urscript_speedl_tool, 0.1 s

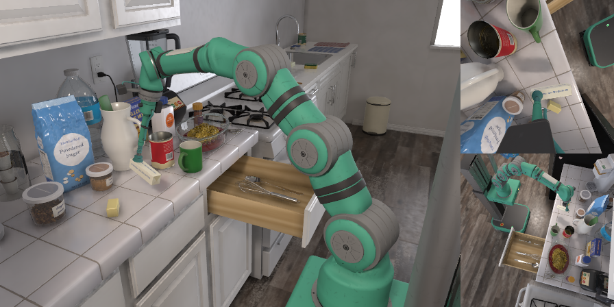R -298 510 1070, -27 96 -2, 71 18 -68, 0. Camera 1553, -1 42 91, 100 2 0

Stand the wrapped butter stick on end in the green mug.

speedl(in_tool([0.042, -0.021, -0.110, 0.45, -0.46, -0.25]), a=5)
rq_move(255)
